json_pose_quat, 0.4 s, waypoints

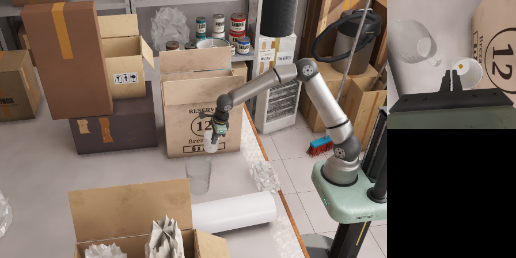R 590 -194 189, 21 -5 -98, 4 -100 6, 4. Base. Camera 835 1185 1372, -9 -78 -62, -99 12 -2
{"arm": {"position": [0.590, -0.194, 0.189], "rotation": [0.027, 0.994, 0.022, 0.104], "gripper": 0.004}, "base": [0.000, 0.000, 0.000]}

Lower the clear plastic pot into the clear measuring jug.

{"arm": {"position": [0.648, -0.130, 0.239], "rotation": [0.029, 0.990, 0.005, 0.140], "gripper": 0.005}}
